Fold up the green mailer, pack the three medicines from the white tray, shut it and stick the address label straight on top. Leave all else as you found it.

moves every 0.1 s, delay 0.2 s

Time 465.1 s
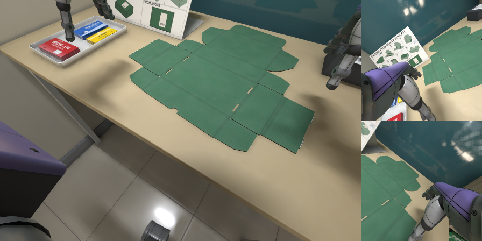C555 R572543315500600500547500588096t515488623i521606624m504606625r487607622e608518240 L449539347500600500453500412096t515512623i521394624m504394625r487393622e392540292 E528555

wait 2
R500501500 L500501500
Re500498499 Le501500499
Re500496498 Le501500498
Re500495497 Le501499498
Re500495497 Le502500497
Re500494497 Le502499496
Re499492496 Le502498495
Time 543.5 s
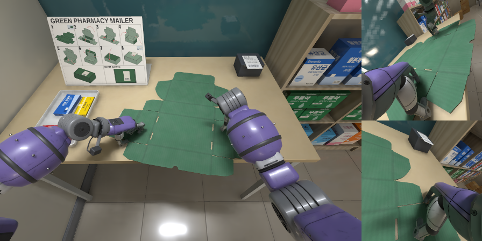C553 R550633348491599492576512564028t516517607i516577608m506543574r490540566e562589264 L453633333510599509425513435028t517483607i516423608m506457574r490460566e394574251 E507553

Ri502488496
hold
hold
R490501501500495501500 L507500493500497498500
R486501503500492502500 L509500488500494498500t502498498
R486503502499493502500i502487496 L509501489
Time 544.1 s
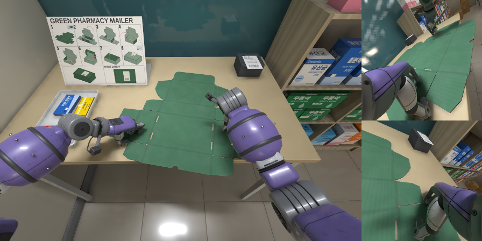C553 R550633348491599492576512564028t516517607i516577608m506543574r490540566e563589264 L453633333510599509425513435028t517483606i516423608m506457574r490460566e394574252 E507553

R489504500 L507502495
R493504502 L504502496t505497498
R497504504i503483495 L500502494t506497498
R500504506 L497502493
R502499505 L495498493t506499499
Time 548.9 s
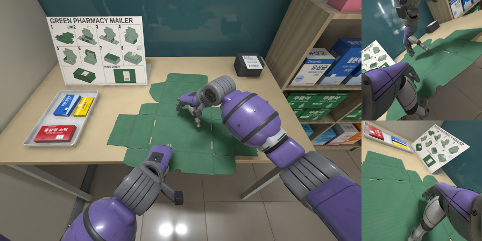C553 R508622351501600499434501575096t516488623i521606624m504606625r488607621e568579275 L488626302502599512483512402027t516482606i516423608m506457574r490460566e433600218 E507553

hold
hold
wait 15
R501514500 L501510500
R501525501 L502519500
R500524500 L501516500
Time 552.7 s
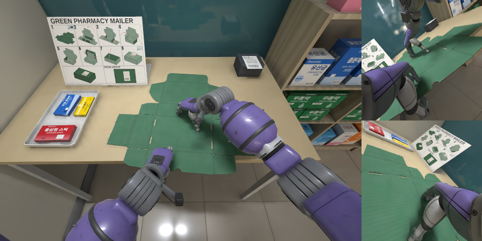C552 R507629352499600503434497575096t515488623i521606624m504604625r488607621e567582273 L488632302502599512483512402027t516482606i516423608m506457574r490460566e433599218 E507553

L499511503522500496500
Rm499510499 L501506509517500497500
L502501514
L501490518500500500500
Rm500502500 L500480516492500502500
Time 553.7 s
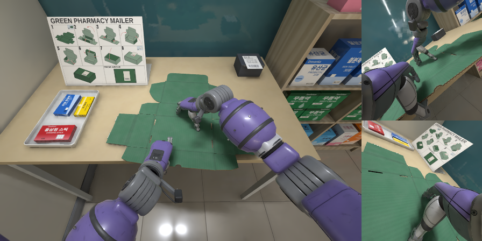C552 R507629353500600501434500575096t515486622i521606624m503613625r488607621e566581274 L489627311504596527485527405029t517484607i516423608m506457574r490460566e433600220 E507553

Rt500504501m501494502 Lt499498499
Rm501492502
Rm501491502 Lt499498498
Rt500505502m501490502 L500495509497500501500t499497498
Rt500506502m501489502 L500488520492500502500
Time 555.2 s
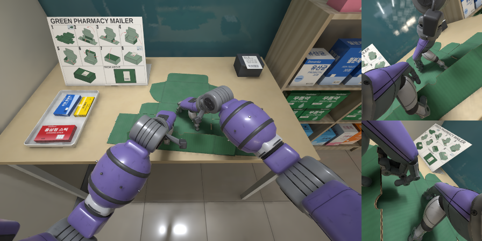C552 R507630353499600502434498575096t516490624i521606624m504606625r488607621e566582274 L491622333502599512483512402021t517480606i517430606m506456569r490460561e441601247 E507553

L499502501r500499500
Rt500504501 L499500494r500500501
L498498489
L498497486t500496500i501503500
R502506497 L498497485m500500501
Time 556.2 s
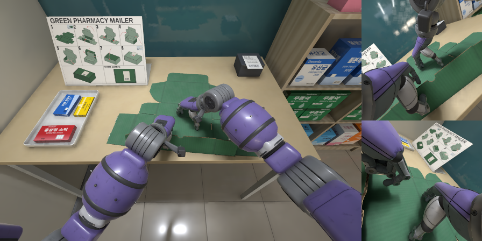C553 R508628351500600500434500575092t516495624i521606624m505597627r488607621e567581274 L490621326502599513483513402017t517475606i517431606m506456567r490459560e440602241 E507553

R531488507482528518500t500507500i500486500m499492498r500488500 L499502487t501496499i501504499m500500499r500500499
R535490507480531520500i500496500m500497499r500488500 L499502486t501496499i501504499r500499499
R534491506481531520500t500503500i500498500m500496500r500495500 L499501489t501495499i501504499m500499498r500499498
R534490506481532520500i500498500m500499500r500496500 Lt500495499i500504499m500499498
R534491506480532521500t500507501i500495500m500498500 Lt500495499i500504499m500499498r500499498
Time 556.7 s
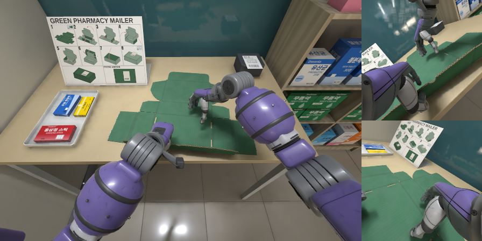C553 R517618353476595482462508592074t515501624i521590625m504590625r488593621e571580273 L489621319502599513483513402009t517470605i518436606m506456567r490459559e437602235 E507553

R535492505480531521500t500501500i500501500m500499500 Lt500502502i500501502m500501509r500502508
R535491504481531520500t500505500i500499500m500498500 Lt500505502i500502503m500501509
R533491503481531519500t500499500i500501500m500499500 Li500502502
R533491503481531520500t500501500i500498500m500499500e511501491 Li500504501
R532492503481531521500t500499500i500501500m500501500e511501491 Li501505500
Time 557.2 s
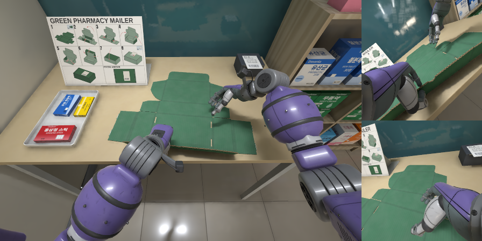C553 R532613356436573478505533594068t515505625i521588626m504588625r488589621e576581270 L489621317502599512483513402004t518467605i518440606m506457570r490459562e436602234 E507553

R532492502480531520500 Li501505500
R531492502480531520500i500501500 Li501505500
R530490502481531520500 Lt500497500i500502499
R530492501481531520500 Lt500493498i500504497m500500498r500500498
R523493501485524515500 Lt500496500i500501500m500500501r499500500
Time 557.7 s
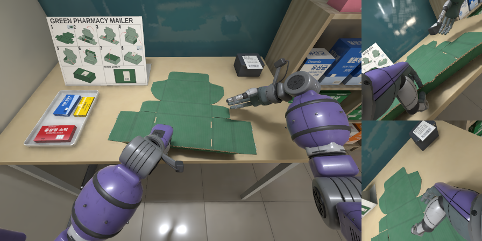C553 R549606359407537507533573560067t515506625i521588626m504588625r488589621e581582265 L489621317502599512483513402004t518471606i519447608m506456574r490460566e436602234 E507553

R512497501492513508500 Lt500496501m500500501r500500501
Lt500499500i500501500m500500501r500500501
Lt501496497i501504497m500500497r500500497
R500500500 Lt500494496i501507495r500500497
Lt500494497m500500497r500500497
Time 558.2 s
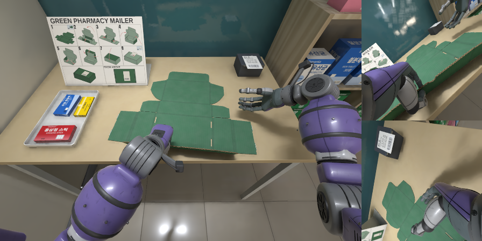C553 R559603360408521532531589532067t515506625i521588626m504588625r488589621e582583263 L489621317502599512483513402000t518466607i519448608m506456574r490460566e437602234 E507553

L500500499t500493497i501508496m500500497r500500497
L500501498m500500497
L500501498m500500497r500500497
Li497508495m500500497r500499497
L500502499499501500500
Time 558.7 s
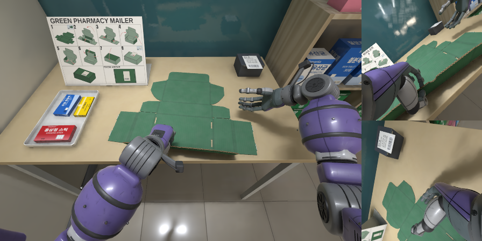C553 R559603360408521532531589532067t515506625i521588626m504588625r488589621e582583263 L489621317502599513483513402000t519466607i524449608m506456569r490460561e436602234 E507553

L500502500t500492496m500500497r500499498
R500501500499500501500 L500499500
R502511502495501505500 L500486501497501501500m500499497r500499498
R505522505491501510500 L501469502494501501500
R508530506488501513500 L501459502493501501500e512499538
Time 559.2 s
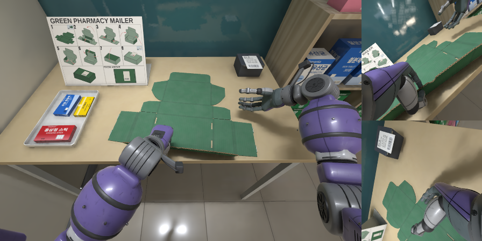C553 R559603360408521532531589532067t515506625i521588626m504588625r488589621e582583263 L489621317502599512483512402000t517465606i519450607m507456565r490459558e436602234 E507553

R507530507487501513500 L501457500492502502500r500499499e507495547
R498523506488499511500 L500457498492501502500e506491550
R487514506491496508500 L499459496492500502500e509488546
R474508506494495504500 L499472497e509491531
R466503506497496501500 L500488499
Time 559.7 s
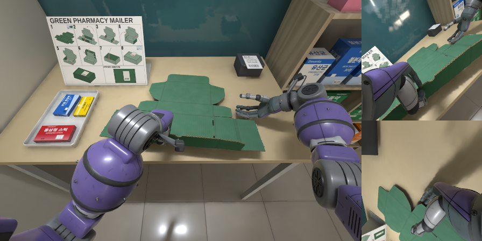C553 R561614363405508530512598513067t515506625i521588626m504588625r488589621e580575273 L489602316500600501480501402000t517465606i519450607m507455563r490457555e440600252 E507553

R461502505499497499500 L500499499499500500500
R460499506500497500500
R468501505500498500500
R476501504 L500502500
R487501503 L500514498502500500500
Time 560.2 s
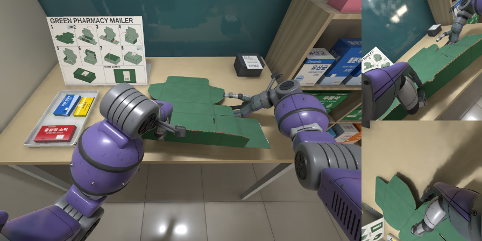C553 R545616365403506523508599509068t515506625i521588626m504588625r488589621e571572280 L489595315499600496481496402000t517465606i519450607m507455563r490457555e442598260 E507553

R495500503 L500528496504500499500
R500499503 L499536494506500499500
R500500503 L499537493507500499500
R500500503i500499500 L500534493506500499500
R500500502 L500530494505500498500
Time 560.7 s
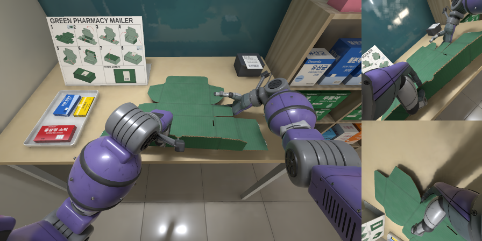C553 R537617367403505522508599509068t515506625i521589626m504588625r488589621e568572282 L489603314500600500481500402000t517465606i519450607m507455563r490457555e437600250 E507553

R501501501 L499526496505500499500
R501501501 L499524496505501499500t501494497i501505496
L499516497t500498499i500502499
R500500501m500499500 L499507498501500500500t500501500i500500501
Li500499501
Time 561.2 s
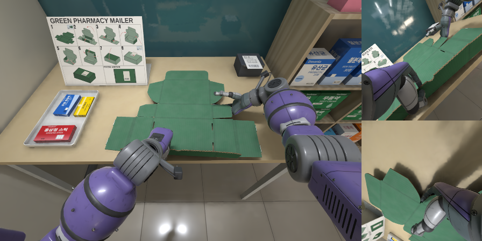C553 R537617368403505522507599509068t515506625i521588626m504589625r488589621e567570283 L488620312502599511481511403000t518465606i519450607m507455563r490457555e430600235 E507553

Lt500502500i500499500
Lt500503500i500498500
Lt499505500i499494500m500500501r500501501
Lt499509500i498486500m500501505r500501505
Lt499506500m500502507r500501506
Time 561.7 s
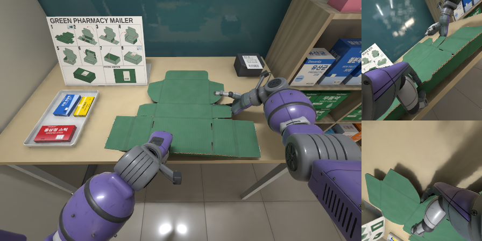C553 R537617368403505522508599509068t515506625i521588626m504588625r488589621e567570284 L488621311502599512481512403001t518468606i519448608m507455563r490457555e429600233 E507553

Lt500501500i499493500m500501507r500501505
Lt501497500m500500506r500501505
Lr500501504
Lt500498500r500501503
Lm500500501
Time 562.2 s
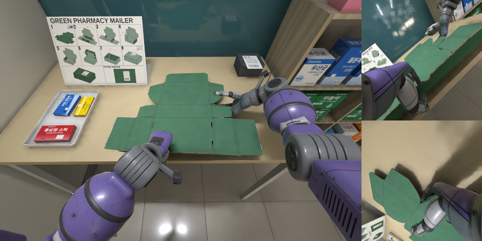C553 R537617369403505522508599509068t515506625i521588626m504588625r488589621e567570284 L488621311502599512481512403013t517474606i517435608m507457571r490459562e429600233 E507553

L500500499r500500501
hold
L500499499
L500488498
L501475497
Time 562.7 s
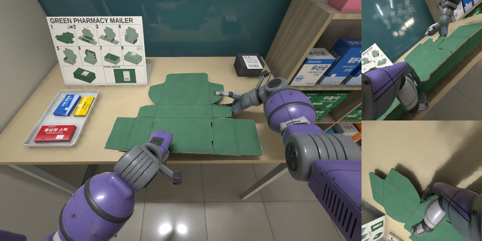C553 R537617369403505522508599509068t515506625i521588626m504588625r488589621e567570284 L488621311502599512481512403010t517471606i517435608m507457574r490460566e429600233 E507553

L508467501498501500500e514503523
L517467507496502501500e526504536
R500500500 L531474510493503502500e540502545
L544482508490504503500e542496554
L550487506488505503500e536487561
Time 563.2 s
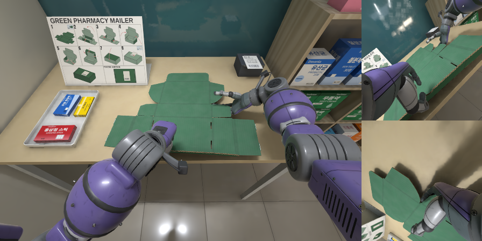C553 R537617369403505522508599509068t515506625i521588626m504588625r488589621e568570284 L492609311502600510479510403011t517472606i517435608m507457574r490460566e435601242 E507553

L549487506488505503500e531480560
L531492504492503502500e519484538
L513496501e507493515
hold
hold
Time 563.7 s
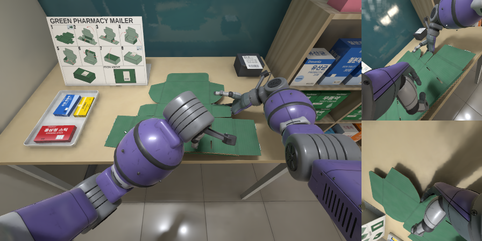C553 R537617368403505522508599509068t515506625i521588626m504588625r488589621e567570283 L513602314497600492472491404011t517472606i517435608m507457574r490460566e452595268 E507553

hold
hold
hold
L500501501
hold
L500500501
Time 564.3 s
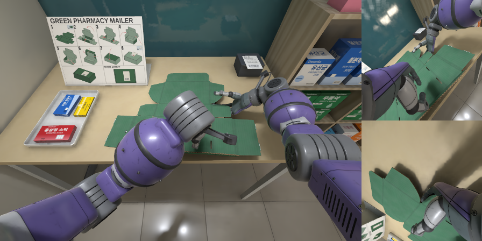C553 R537617369403505522508599509068t515506625i521588626m504588625r488589621e567570284 L513602314497600492472491404011t517472606i517435608m507457574r490460566e452595269 E507553

hold
hold
Lt503499501i500497502m500500501
Lt522488503i499481508m499501513r500501505
Lt541470496i500454507m497474544r499494530
Lt543454483i503435491m497422545r495456553
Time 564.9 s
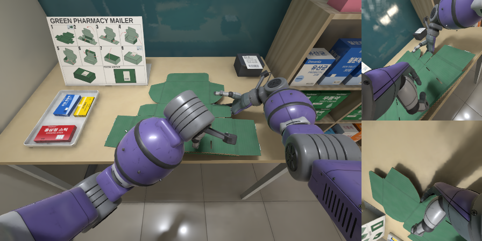C553 R537617369403505522508599509068t515506625i521588626m504588625r488589621e567570284 L513602314497600492472491404011t520471607i517432610m507457575r490460566e452595269 E507553

Rm500499499 Lt524446471i508449484m499394510r494411535
Lt498453470i509472483m501420482r494410501
Lt489470479i507490491r497446481
Lt492488492i503495495m500491491
Lt494495498m500497497r500492493
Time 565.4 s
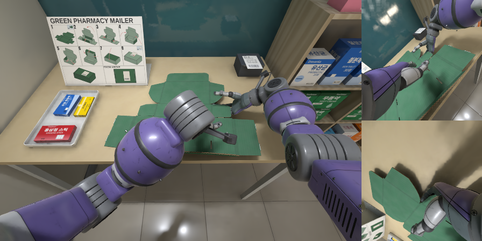C553 R537617369403505522508599509067t515506625i521588626m504588625r488589621e567570284 L513602314497600492472491404033t564404578i525360600m504352607r483370610e452595269 E507553

L500512500t496499501r500495495e489500500
L500537500r500495496e474500498
Rm500499501 L499559500e471504489
L499567500r500499499e478508480
L500559499e487507480
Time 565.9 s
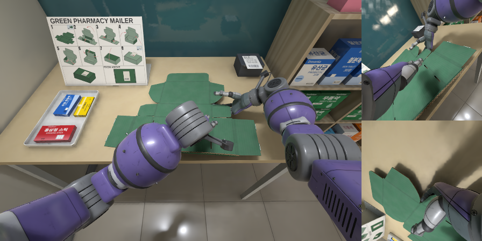C553 R537617369403505522508599509067t515506625i521588626m504588625r488589621e567570284 L513609314497600492472491404030t556396574i527356597m504346602r483356598e447595269 E507553

L500543499
L500527498r500501500
L499523496r500499498
Rr500496500 L498523494r500498498
Rm499496499r500494500 L498524493m501504505r500499498
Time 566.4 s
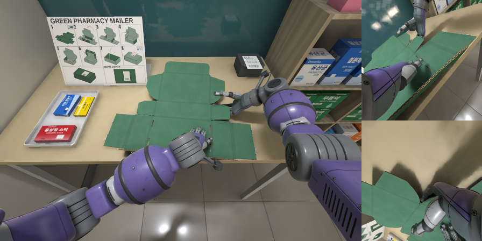C553 R537617369403506522508599509069t515506625i521588626m504591626r488593621e567570284 L514634315498600494472494404031t556396574i527356597m504343598r482356599e441597261 E507553

Rm499495499r500492501 L498522493m501506507
Rm499494499r500491501 L498519494i501503504m502509512r500502501
Rm499494499r500490501 Li501505506r501503503
Rm500494499r500489500 Li501506507m503513516r501503503
Rr500489500 Li501507508m503512515r501504503
